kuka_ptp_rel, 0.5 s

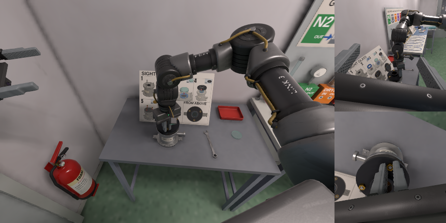R joints 104 21 -113 101 -70 10 160, 523 -168 142, 0 0 -100, -15 99 0, 12. L joints 65 41 -23 92 -63 41 -131, 554 181 476, 0 -100 4, -94 -1 -34, 110. Torso joints 754. Base. Camera 128 -28 635, 69 -25 -68, -34 -94 0

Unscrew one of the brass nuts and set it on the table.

R: PTP_REL {A1 2.27, A2 -1.00, A3 -4.14, A4 0.32, A5 3.94, A6 1.46, A7 -41.89}
R: GRIP(9.3)
L: PTP_REL {A1 0.02, A2 0.01, A3 -0.06, A4 -0.13, A5 -0.02, A6 0.07, A7 -0.11}
